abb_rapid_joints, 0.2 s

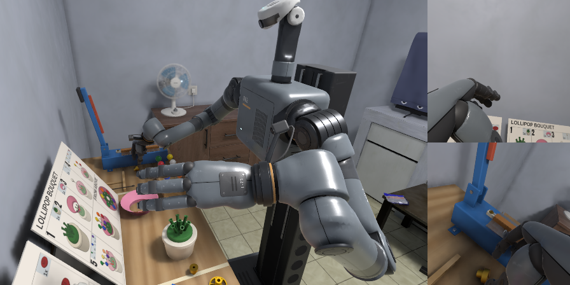R joints 3 54 -26 117 10 -97 115, 493 -387 842, 16 3 -99, 24 -97 1, 18, tips 17 22 123, 26 70 125, 6 44 75, -13 40 67. L joints -12 37 45 126 -90 65 -155, 442 318 1175, 44 -73 -52, -89 -30 -33, 96, tips 17 13 122, 29 -106 123, 6 -107 125, -18 -107 121. Torso joints 654. Base. Camera 506 667 1415, -31 -85 -42, -95 32 5
T_ROB_R: MoveAbsJ [2.6,53.9,-26.4,117.2,10.1,-96.9,115.1], vmax, fine, tool0;
T_ROB_R: g_MoveTo 18.5;
T_ROB_R: Set_thumb [16.7,22.1,123.4];
T_ROB_R: Set_index [25.7,70.4,124.7];
T_ROB_R: Set_middle [5.6,43.8,75.1];
T_ROB_R: Set_ring [-13.1,40.4,66.6];
T_ROB_L: MoveAbsJ [-12.1,36.7,45.5,126.0,-90.5,64.8,-154.9], vmax, fine, tool0;
T_ROB_L: g_MoveTo 96.0;
T_ROB_L: Set_thumb [16.8,12.6,122.0];
T_ROB_L: Set_index [29.1,-106.0,123.5];
T_ROB_L: Set_middle [5.6,-106.9,124.6];
T_ROB_L: Set_ring [-18.0,-107.0,121.0];
Set_torso [654.1];
Set_base [0.0,0.0,0.0];

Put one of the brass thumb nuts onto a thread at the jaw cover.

T_ROB_R: MoveAbsJ [2.4,53.8,-26.7,116.6,9.8,-96.2,115.3], vmax, fine, tool0;
T_ROB_R: g_MoveTo 18.6;
T_ROB_R: Set_thumb [16.7,22.0,123.4];
T_ROB_R: Set_index [25.5,70.1,124.8];
T_ROB_R: Set_middle [5.6,43.8,75.2];
T_ROB_R: Set_ring [-13.1,40.4,66.4];
